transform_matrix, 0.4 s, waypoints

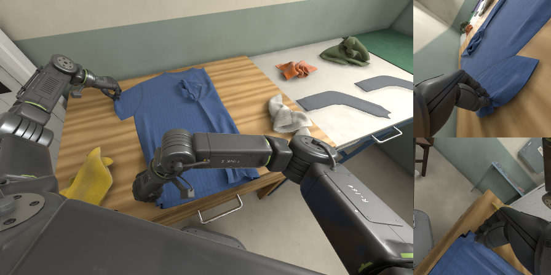R 204 190 181, 0 0 -100, -57 82 0, 0, tips 13 33 105, 18 43 106, 3 41 106, -11 38 103, -23 39 91. L 557 536 168, 17 9 -98, -63 77 -4, 0, tips 12 -31 105, 18 -42 105, 2 -39 105, -10 -38 102, -24 -40 92. Base. Head 14 54. Camera 124 21 637, 56 14 -82, 25 -97 0
right matrix: -0.819 -0.574 0.000 0.204 -0.574 0.819 0.001 0.190 -0.001 0.000 -1.000 0.181; gripper: 0.000; thumb: 0.013 0.033 0.105; index: 0.018 0.043 0.106; middle: 0.003 0.041 0.106; ring: -0.011 0.038 0.103; little: -0.023 0.039 0.091
left matrix: -0.755 -0.635 0.167 0.557 -0.629 0.772 0.091 0.536 -0.187 -0.036 -0.982 0.168; gripper: 0.000; thumb: 0.012 -0.031 0.105; index: 0.018 -0.042 0.105; middle: 0.002 -0.039 0.105; ring: -0.010 -0.038 0.102; little: -0.024 -0.040 0.092
base: 0.000 0.000 0.000
head: 0.251 0.951

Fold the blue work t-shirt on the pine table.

right matrix: -0.819 -0.574 0.001 0.204 -0.574 0.819 0.001 0.190 -0.001 0.000 -1.000 0.181; thumb: 0.018 0.067 0.085; index: 0.015 0.023 0.095; middle: 0.004 0.030 0.100; ring: -0.011 0.039 0.102
left matrix: -0.746 -0.639 0.187 0.567 -0.621 0.769 0.153 0.518 -0.242 -0.002 -0.970 0.192; thumb: 0.018 -0.067 0.085; index: 0.015 -0.021 0.094; middle: 0.005 -0.030 0.099; little: -0.023 -0.041 0.092
